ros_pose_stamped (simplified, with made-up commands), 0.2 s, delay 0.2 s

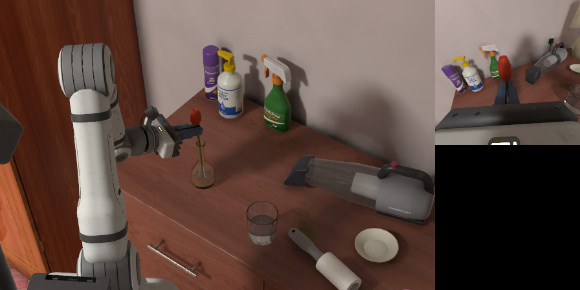R 535 -113 1016, 57 -78 -26, -81 -58 -6, 4. Camera -785 -347 2227, 72 10 -69, 10 -99 -4
pose: {position: {x: 0.5348, y: -0.1133, z: 1.0162}, orientation: {x: 0.698, y: -0.377, z: 0.551, w: 0.258}}
gripper: {position: 0.0038}

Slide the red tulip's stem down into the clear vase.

pose: {position: {x: 0.5352, y: -0.1133, z: 1.0131}, orientation: {x: 0.699, y: -0.378, z: 0.551, w: 0.257}}
gripper: {position: 0.0198}
